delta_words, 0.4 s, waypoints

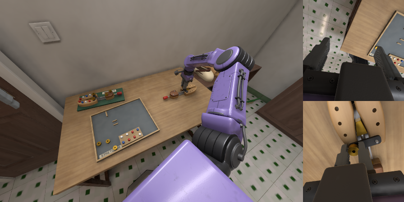R 264 542 636, 0 100 0, 28 0 -96, 22. L -533 281 198, 0 100 0, 78 0 63, 94. Base. Head -39 49. Camera 598, 0 75 66, 100 0 0

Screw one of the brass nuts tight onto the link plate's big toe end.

R up 1 cw 27 close 22 L right 0 B500500500 E500500
